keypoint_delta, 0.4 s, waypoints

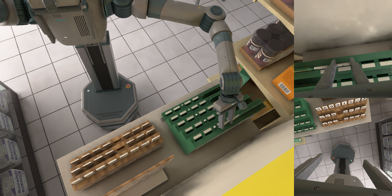R -253 507 477, 0 100 0, -99 0 -14, 128. L 399 881 284, 21 90 -38, -88 0 -48, 43. Base. Camera 1150, 1 90 43, 100 -1 0

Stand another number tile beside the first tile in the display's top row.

R499500500501500500501500500 L500502500491501495509500504 B500499500
